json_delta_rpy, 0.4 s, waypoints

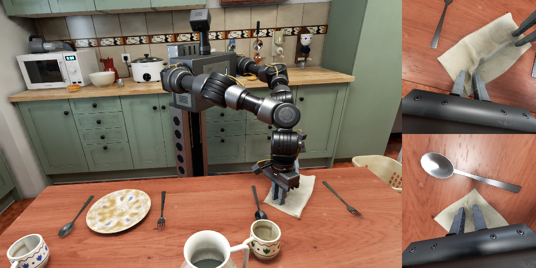R 677 -352 14, 1 0 -100, -93 37 -1, 19. L 653 -181 18, 41 -34 -85, -66 -75 -1, 20. Camera 922 -953 535, -64 65 -41, 73 68 -5

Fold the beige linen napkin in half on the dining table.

{"right": {"position": {"x": -9.3, "y": -5.6, "z": -1.2}, "rotation": {"roll": 0.1, "pitch": 0.0, "yaw": 0.0}, "grip": 0.34}, "left": {"position": {"x": -8.1, "y": 6.1, "z": -0.5}, "rotation": {"roll": -0.9, "pitch": 0.7, "yaw": -0.1}, "grip": 0.34}}
